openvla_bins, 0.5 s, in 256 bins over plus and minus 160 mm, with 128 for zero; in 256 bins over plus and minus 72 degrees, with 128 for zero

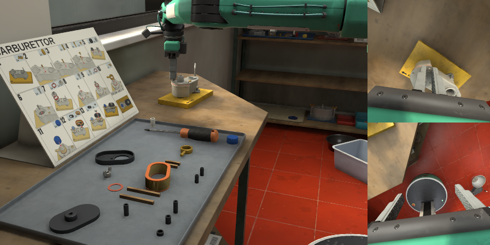R 336 -330 1327, -1 94 34, 60 -27 75, 110. L -37 -164 1337, -1 94 35, 8 -35 93, 13. Base. Camera 404, 1 -94 -34

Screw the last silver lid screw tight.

128 128 128 128 128 128 255 128 132 129 128 115 123 29 128 128 128
